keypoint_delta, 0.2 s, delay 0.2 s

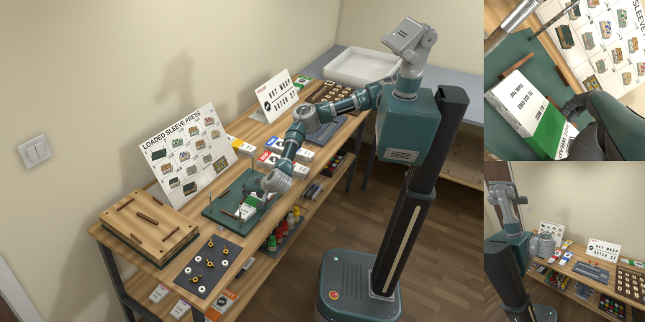R 54 1015 1067, 12 94 32, -84 -7 54, 65, tips 16 7 124, 24 89 126, 6 85 126, -10 43 56, -22 41 51. Base. Camera 1062, 0 61 79, 100 0 0

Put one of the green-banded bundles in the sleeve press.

R500474516513502493487500509t500490500i500509500m500510500r500498503l500499503 B500500500
